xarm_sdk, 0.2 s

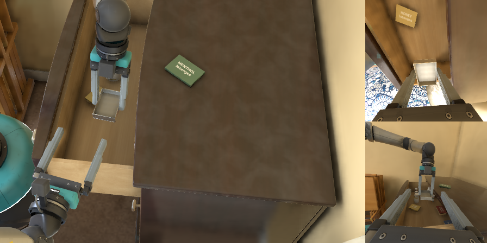R 386 -163 288, 17 98 0, 98 -17 -1, 80. L 416 -12 218, -4 -26 -97, 99 -12 -1, 52. Camera 555 -644 1112, 3 56 -83, 99 7 9
right.set_servo_cartesian([385.8, -163.4, 287.9, -108.1, -89.2, 8.1])
right.set_gripper_position(850)
left.set_servo_cartesian([416.2, -12.1, 218.0, -179.6, 15.2, 83.2])
left.set_gripper_position(553)

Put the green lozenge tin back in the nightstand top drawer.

right.set_servo_cartesian([381.1, -192.2, 290.8, -98.4, -89.3, -1.5])
left.set_servo_cartesian([415.5, -22.3, 166.4, -179.8, 15.3, 85.3])
left.set_gripper_position(452)
